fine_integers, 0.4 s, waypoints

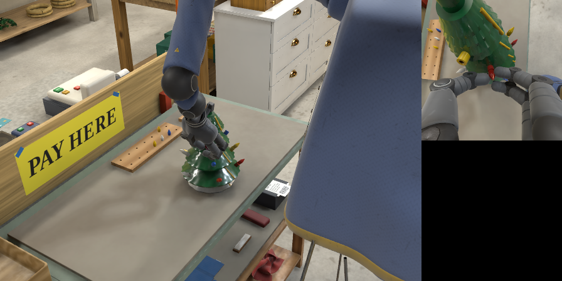R 590 -195 186, 16 -45 -88, -98 -2 -17, 4, tips 0 -15 158, 15 14 160, -15 10 159. Base. Camera -152 899 1070, 46 -70 -54, -85 -53 -3
59017,-19519,18645,19971,-20421,6657,404,0,-1467,15839,1517,1350,16044,-1517,1025,15945,0,0,0

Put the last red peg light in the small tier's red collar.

59020,-19528,18645,20020,-20462,6514,1417,0,-1882,15851,1517,1775,16059,-1517,1611,15944,5,1,5
